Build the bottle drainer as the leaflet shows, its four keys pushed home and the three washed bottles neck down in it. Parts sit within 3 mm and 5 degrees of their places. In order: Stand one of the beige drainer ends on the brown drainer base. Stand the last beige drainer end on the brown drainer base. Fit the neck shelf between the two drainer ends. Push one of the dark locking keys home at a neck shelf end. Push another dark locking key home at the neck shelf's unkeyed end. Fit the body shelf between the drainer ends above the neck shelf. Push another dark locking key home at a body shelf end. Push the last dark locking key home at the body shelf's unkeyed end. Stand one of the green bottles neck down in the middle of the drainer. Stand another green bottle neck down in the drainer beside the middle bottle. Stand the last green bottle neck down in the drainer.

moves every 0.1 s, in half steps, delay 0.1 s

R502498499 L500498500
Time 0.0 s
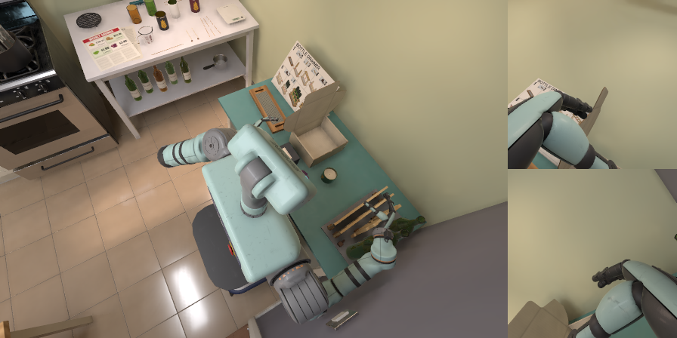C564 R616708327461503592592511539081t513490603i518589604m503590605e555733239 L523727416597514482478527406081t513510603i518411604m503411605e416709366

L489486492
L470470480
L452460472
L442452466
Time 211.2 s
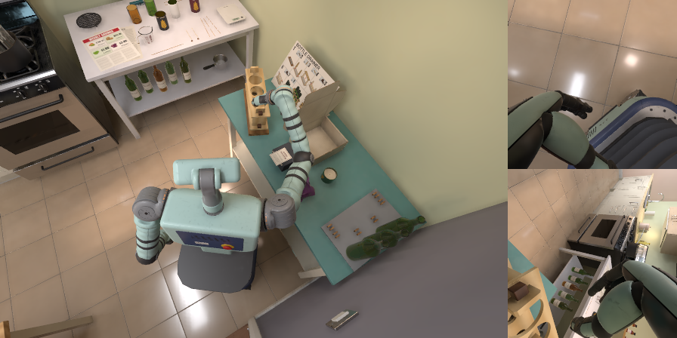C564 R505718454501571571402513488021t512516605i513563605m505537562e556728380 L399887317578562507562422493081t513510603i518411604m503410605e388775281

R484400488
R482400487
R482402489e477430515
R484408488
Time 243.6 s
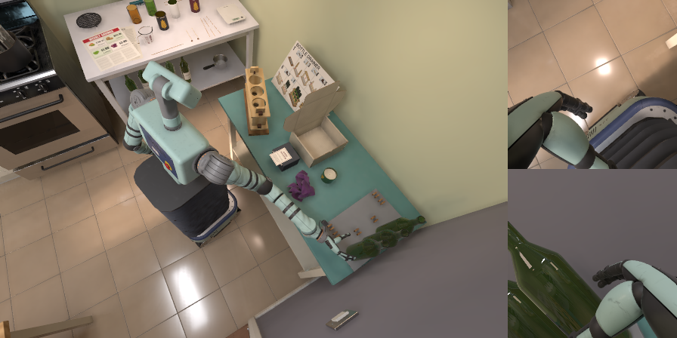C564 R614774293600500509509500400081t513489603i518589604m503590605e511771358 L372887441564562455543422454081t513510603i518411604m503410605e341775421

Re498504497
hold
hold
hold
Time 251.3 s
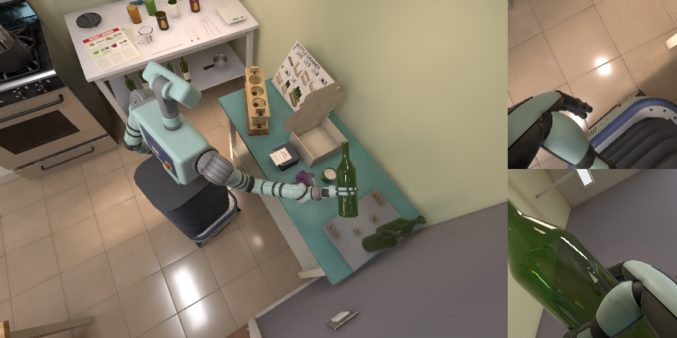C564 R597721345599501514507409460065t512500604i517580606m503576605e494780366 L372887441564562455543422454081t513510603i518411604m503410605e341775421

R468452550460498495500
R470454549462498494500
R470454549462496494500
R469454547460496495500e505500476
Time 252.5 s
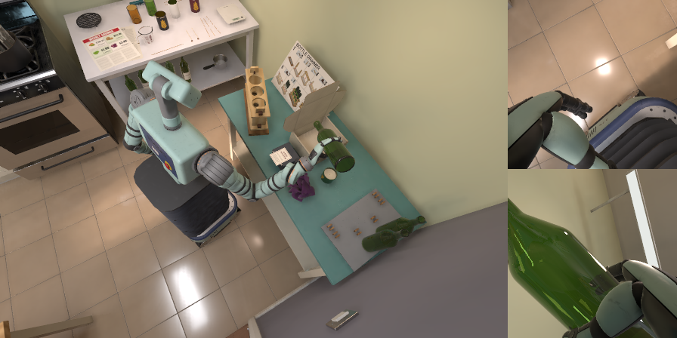C564 R578695378598502517494412547065t513500604i517580606m503576605e503777355 L372887441564562455543422454081t513510603i518411604m503410605e341775421

R467458551462496494500e548470483
R467458551462496494500t500536497i500479501e551464481
R466458554462496494500
R464460555462496494500
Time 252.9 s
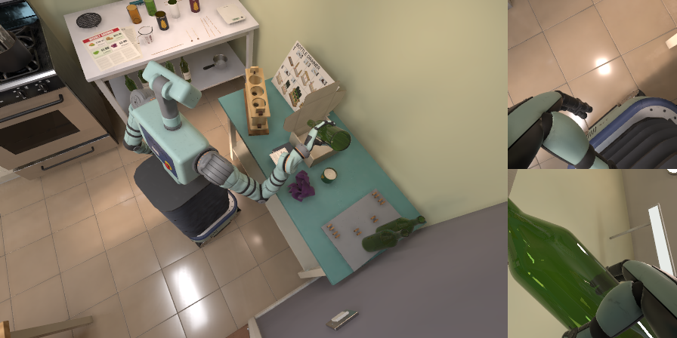C564 R573688388598503518489427567065t513500604i518580606m503576605e511771352 L372887441564562455543422454081t513510603i518411604m503410605e341775421

R465460556462496494500
R463460557459496493500e562432493
R461460561461496492500
R460462564462498494500
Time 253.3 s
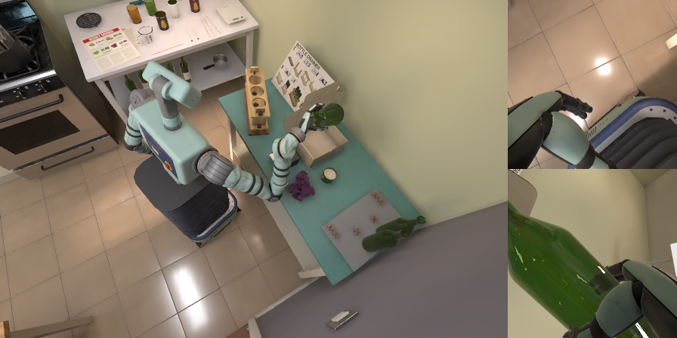C564 R565680400598503519484451586065t513500604i518580606m503576605e524759350 L372887441564562455543422454081t513510603i518411604m503410605e341775421

R458462565462496494500
R456462568462496494500e548404521
R452466577462496494500e541402541
R447466585465496494500e534400552
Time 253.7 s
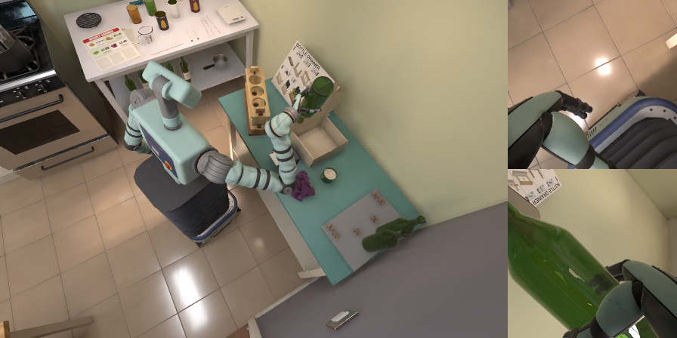C564 R556673416598503520481479596065t513500604i518580606m503576605e535739353 L372887441564562455543422454081t513510603i518411604m503410605e341775421

R442470590472496495500e521416571
R440474593482494496500e505434587
R439482596490494499500e493456593
R439492596497494499500
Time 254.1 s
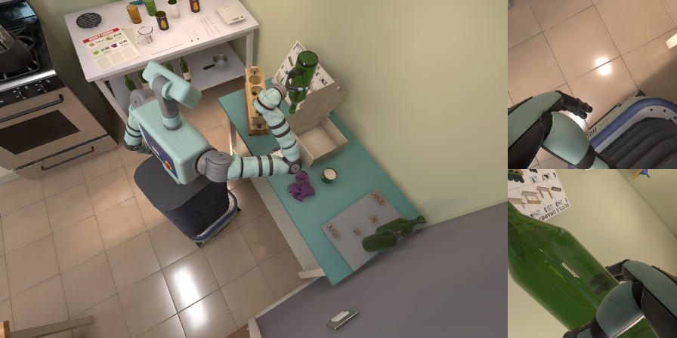C564 R545669436598503521479497598065t513500604i518580606m503576605e540721368 L372887442564562455543422454081t513510603i518411604m503410605e341775421

R441502595
R441510595501496502500
R442518592501494502500
R442526592
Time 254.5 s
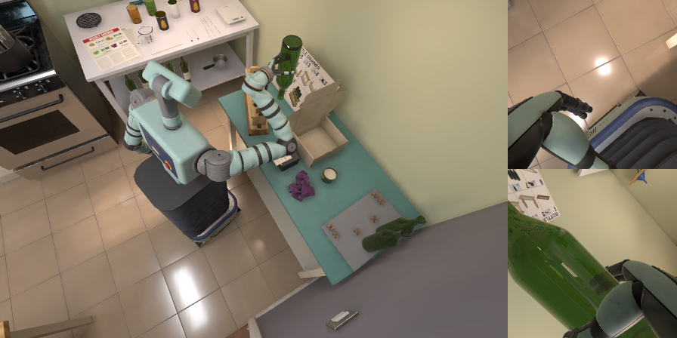C564 R531671461597504524476498597065t513500604i518580606m503576605e533716391 L372887442564562455543422454081t513510603i518411604m503410605e341775421

R444536589500496500500
R447544585500494500500
R449552581
R450558578502496499500
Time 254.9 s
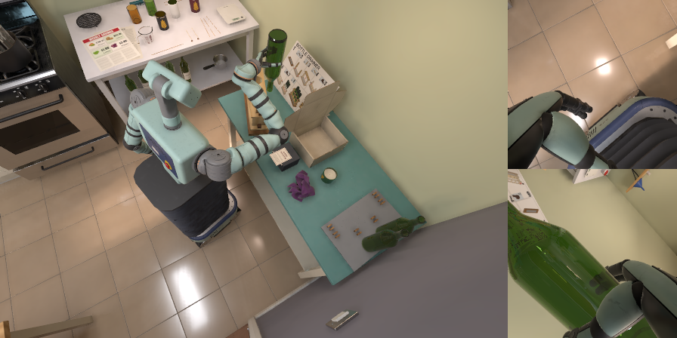C564 R519682480597504526474498597065t513500604i518580606m503576605e524719404 L372887442564562455543422454081t513510603i518411604m503410605e341775421

R452564575502496499500
R455568571500496500500t502536498m500486499
R460566564
R464560555501496502500
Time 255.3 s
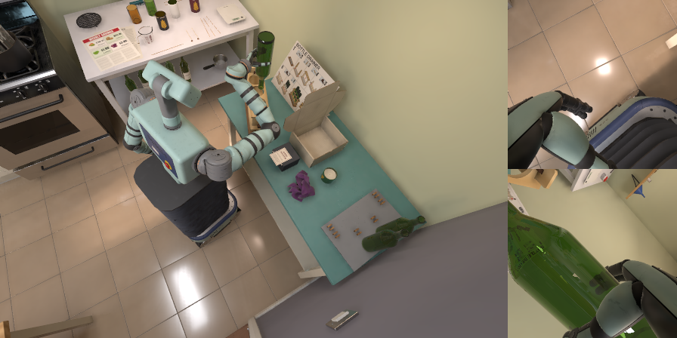C564 R510697497596503527473498596065t513500605i518580606m504576606e516724411 L372887442564562455543422454081t513510603i518411604m503410605e341775421

R473544538
R481528524500496500500
R490512510
hold
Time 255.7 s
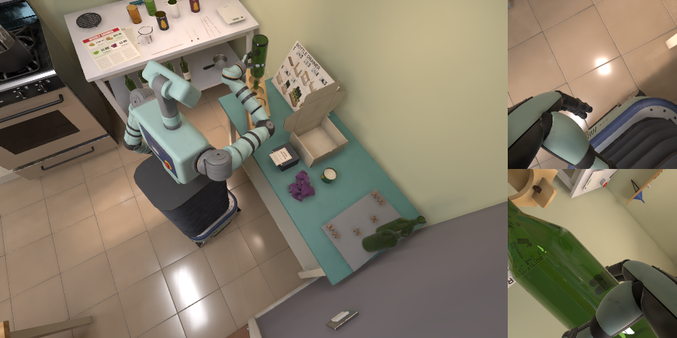C564 R506705504596503529471498596065t513500605i518580606m504576606e512726414 L372887442564562455543422454081t513510603i518411604m503410605e341775421

R500496496
hold
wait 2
R502496495
R503496494
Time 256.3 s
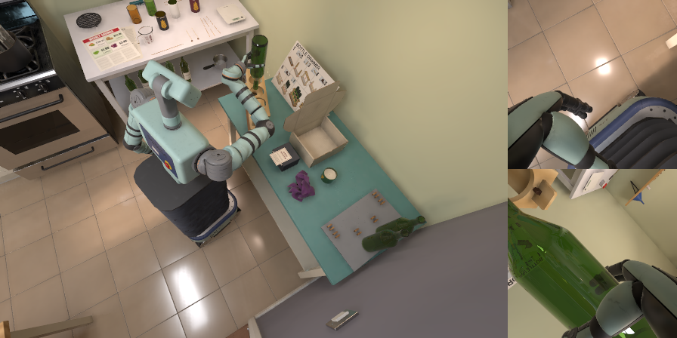C564 R506705504596503529471498596065t513500605i518580606m504576606e513726414 L372887442564562455543422454081t513510603i518411604m503410605e341775421

hold
hold
R500500496e505496497
R503522494499500498500e509506491
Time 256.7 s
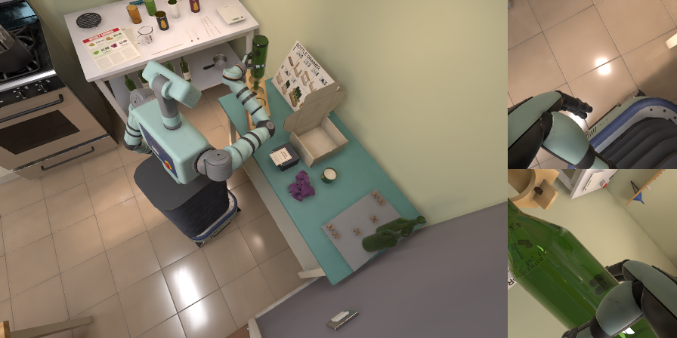C564 R506706503596503529471498596065t513500605i518580606m504576606e513726414 L372887442564562455543422454081t513510603i518411604m503410605e341775421

R507546492e508522486
R505564493499500498500
R502574495
R500572496
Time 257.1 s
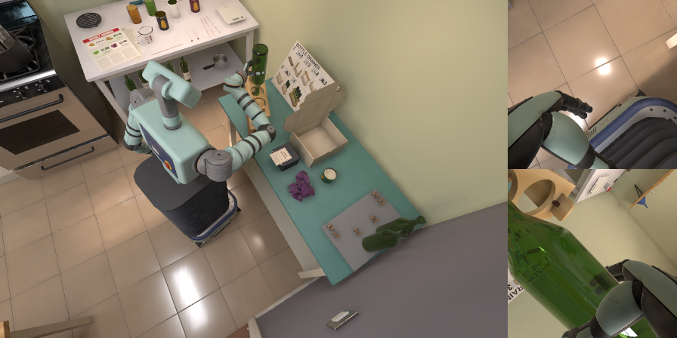C564 R507720503596502529471499596065t513500605i518580606m504576606e514733410 L372887442564562455543422454081t513510603i518411604m503410605e340775421

R500564496
R498550497
R500536496e499510494
R500528496
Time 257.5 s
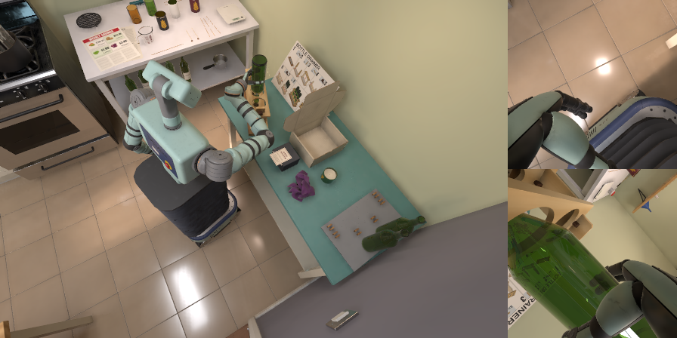C564 R507733503596501529471499596065t513500605i518580606m504576606e513738408 L372887442564562455543422454081t513510603i518411604m503410605e341775421

R501522497
R501512497
hold
R498494497
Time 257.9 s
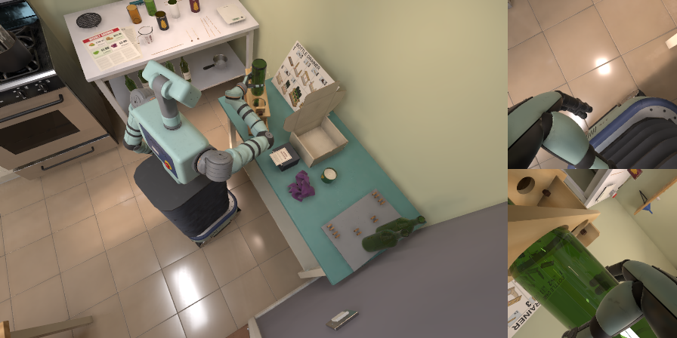C564 R508737503596502529471499596065t513500605i518580606m504576606e513740407 L372887442564562455543422454081t513510603i518411604m503410605e341775421

hold
Rt500536497i498479501m501486498
hold
R500498496
R500504496
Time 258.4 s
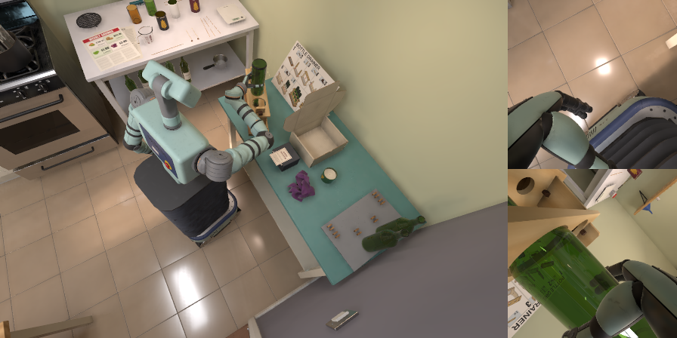C564 R507737503596502529471499596065t513500605i518580606m505576606e513740407 L372887442564562455543422454081t513510603i518411604m503410605e341775421

R501508497
R499510498
R498506497
hold
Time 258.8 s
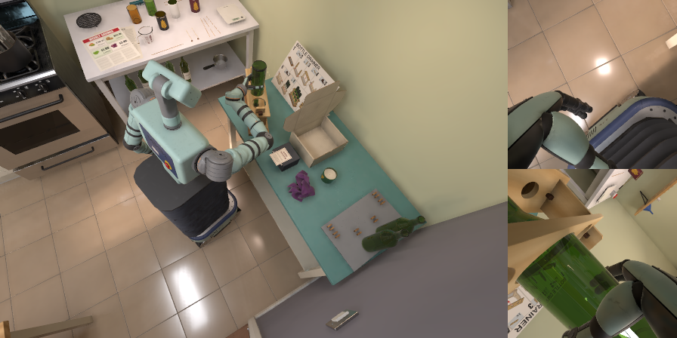C564 R507740503596502529471499596065t513501605i518580606m505576606e513741407 L372887442564562455543422454081t513510603i518411604m503410605e341775421

hold
hold
R500504496
R501514497
R501516497
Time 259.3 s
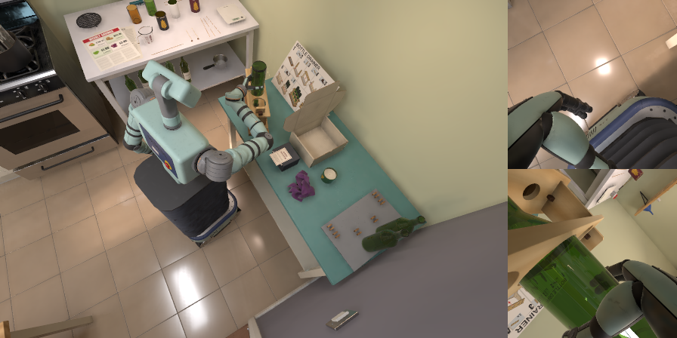C564 R507741503596502529471499596065t513501605i518580606m505576606e512742406 L372887442564562455543422454081t513510603i518411604m503410605e341775421

R500516496
R498514497
R498514497
R500514496
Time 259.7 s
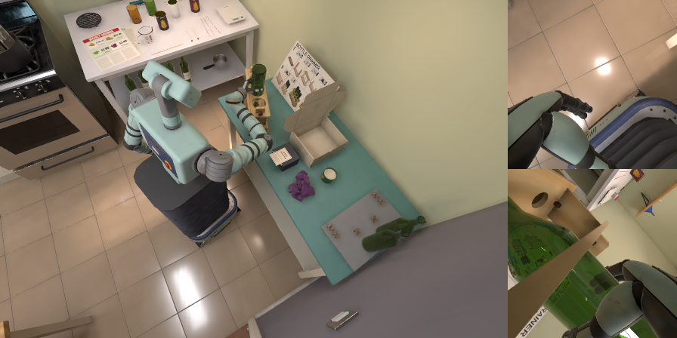C564 R507746503596502529471499596065t513501605i518580606m505576606e511744406 L372887442564562455543422454081t513510603i518411604m503410605e341775421

R501512497
R501506497
hold
hold
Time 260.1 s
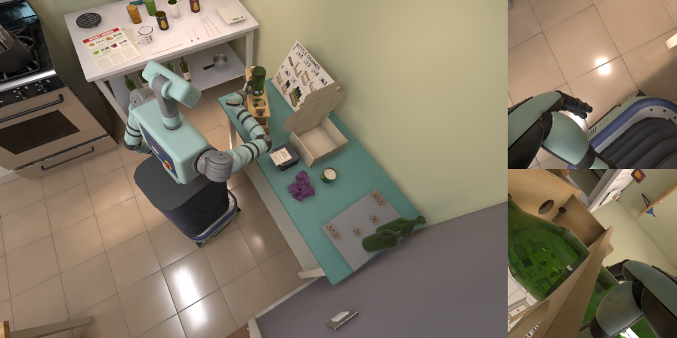C564 R508749503596502529471499596065t513501605i518580606m505576606e511745406 L372887442564562455543422454081t513510603i518411604m503410605e341775421

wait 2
R501496497
hold
R500498496
R500498496
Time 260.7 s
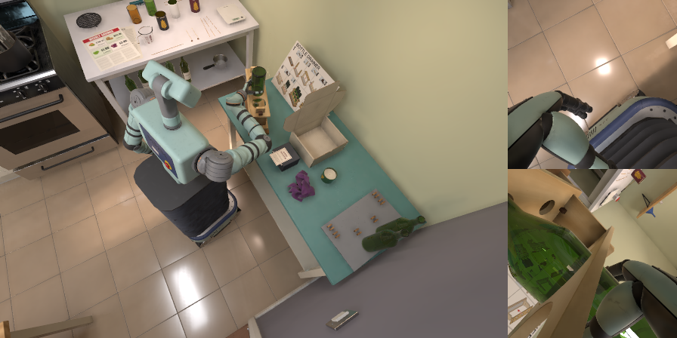C564 R508749503596502529471499596065t513501605i518580606m505576606e511745405 L372887442564562455543422454081t513510603i518411604m503410605e341775421

hold
R501496497
R501498497
R501500497
Ri500480501m499486498e504494503
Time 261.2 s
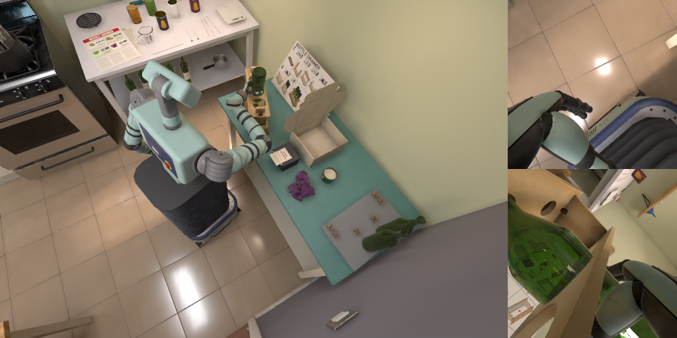C564 R508750503596502529471499596065t513501605i518580606m505576606e511745405 L372887442564562455543422454081t513510603i518411604m503410605e341775421

hold
R500496496500500500500
hold
hold
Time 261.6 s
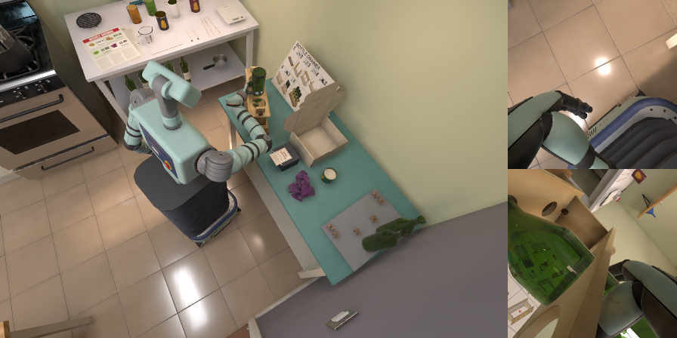C564 R508750503596501529471499596065t513501605i518580605m504577606e512745406 L372887442564562455543422454081t513510603i518411604m503410605e341775421

R501498497t499527499i499484501m500489499
Rt500509501i500495501m500496500
Rt500499500i500501500m500501500
Rt500499500i500501500m500501500
Rt500499500i500501500m500502500
Rt500499501i500501501m500502500
Rt500496500i500502501m500507500
Rt500493499i500504500m500510500
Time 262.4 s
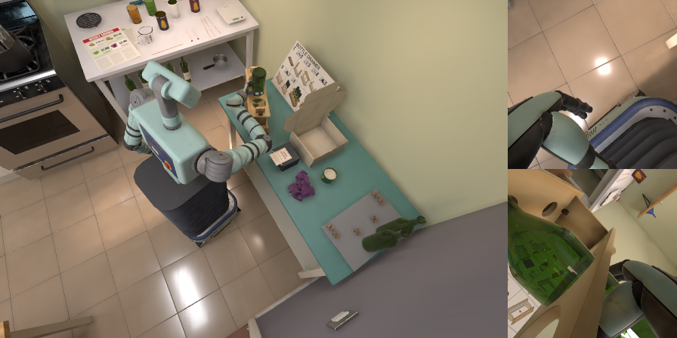C564 R508750503596502529471499596079t513493604i518588605m504581606e512745406 L372887442564562455543422454081t513510603i518411604m503410605e341775421

Rt500494498i500503499
Rm500505499
hold
hold
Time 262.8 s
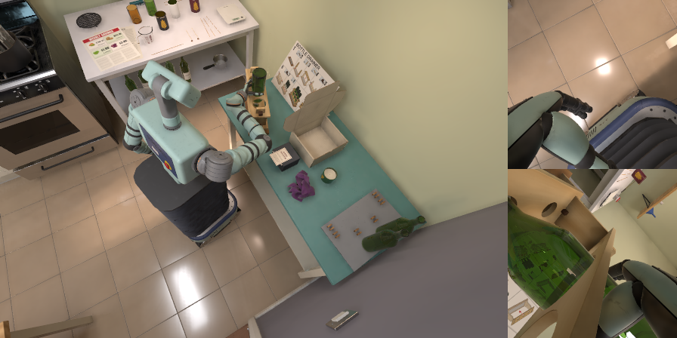C564 R508751503596502529471499596081t513487602i518590604m504589605e512745406 L372887442564562455543422454081t513510603i518411604m503410605e341775421

Rt500501501
Rt500502501
hold
Rt500503501i500500499
Rt500503501
Ri500499500
Rt500503501
Rt501504501
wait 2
Rt500504501
hold
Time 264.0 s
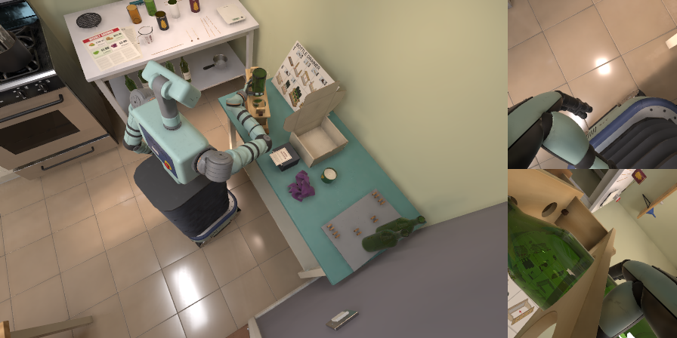C564 R508751503596502529471499596081t513490603i518589604m504590605e512745406 L372887442564562455543422454081t513510603i518411604m503410605e341775421

hold
hold
Rt500504501
hold
hold
Rt501504500
Ri501501500
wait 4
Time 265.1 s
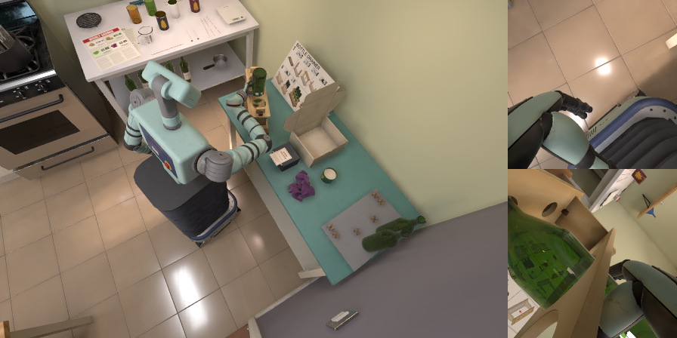C564 R508751503596502529471499596081t514494603i518590604m504590605e512745406 L372887442564562455543422454081t513510603i518411604m503410605e341775421

Ri500499500
Ri499499500
hold
Rt500501501
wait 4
Rt500503500
hold
Ri501502499
hold
Rt499501501
hold
hold
R498496497
R483496491
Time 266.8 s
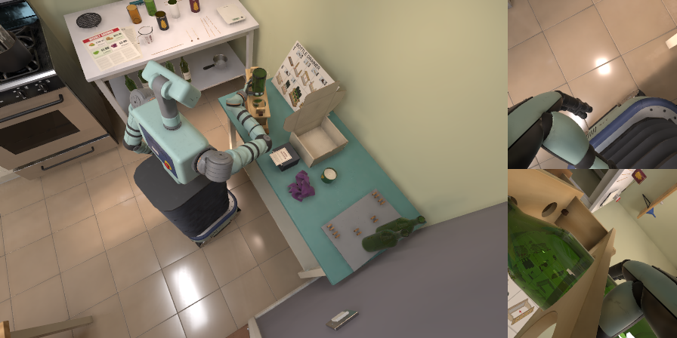C564 R508751503596502529471499596081t513492603i518589604m504590605e512745406 L372887442564562455543422454081t513510603i518411604m503410605e341775421

R465496487t500503500
R454496484t500502500
R451496482t500499500i500502499
R449496483t500496500i500502499
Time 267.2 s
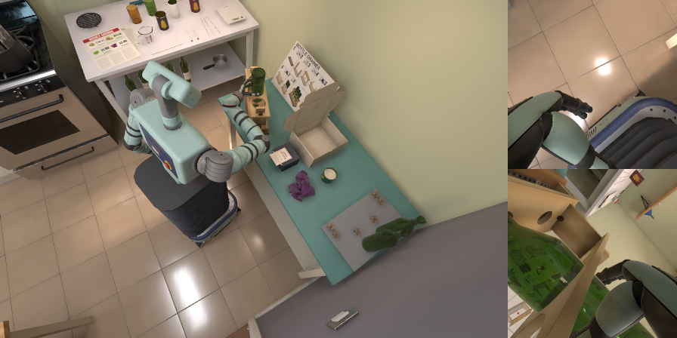C564 R500750500596502529471499596081t513494603i518587605m504590605e507749406 L372887442564562455543422454081t513510603i518411604m503410605e341775421

R453494485
R468488488t500497500
R483480491e497496506
R494484494
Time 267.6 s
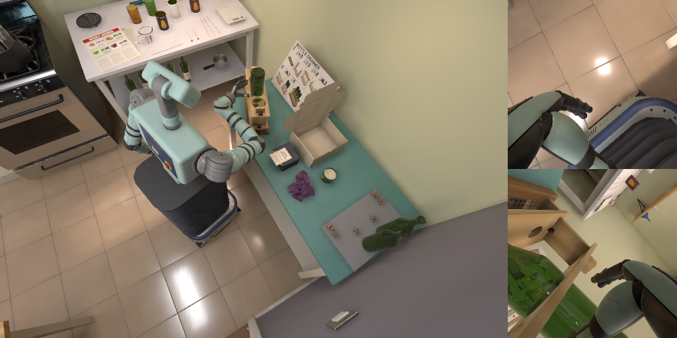C564 R491749498596502529471500596081t513490603i518586605m504590605e504751408 L372887442564562455543422454081t513510603i518411604m503410605e341775421

hold
hold
hold
hold
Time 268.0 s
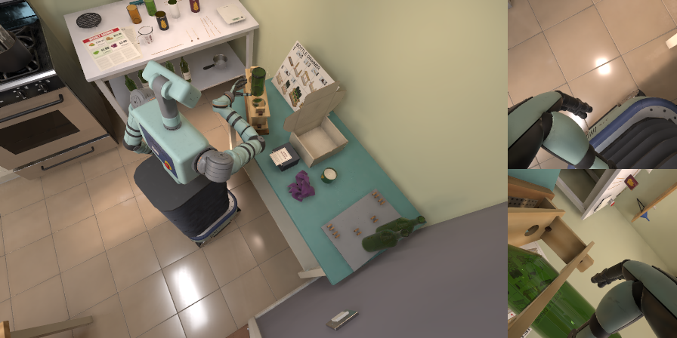C564 R491748497596502529471500596081t513489603i518586605m504590605e504750408 L372887442564562455543422454081t513510603i518411604m503410605e341775421

hold
hold
hold
hold
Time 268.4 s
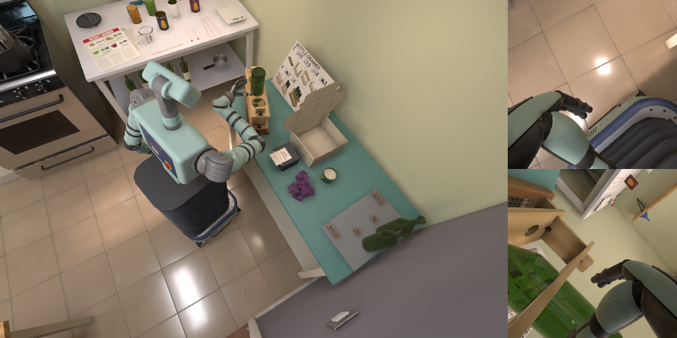C564 R491748498596502529471500596081t513489603i518586605m504590605e504750408 L372887442564562455543422454081t513510603i518411604m503410605e341775421

hold
hold
R483496482
R466496464
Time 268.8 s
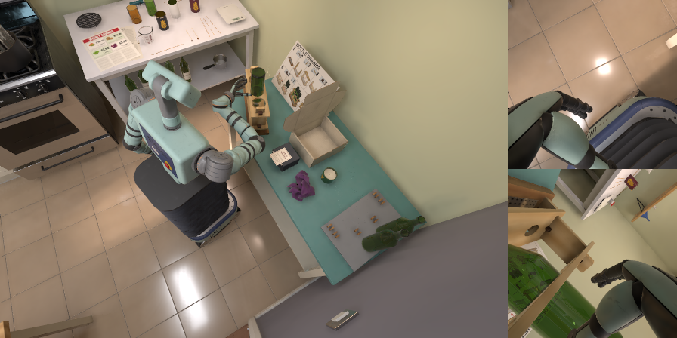C564 R491748497596502529471500596081t513489603i518586605m504590605e503752407 L372887442564562455543422454081t513510603i518411604m503410605e341775421

R456496454
R453496453
R460498461
R473498472
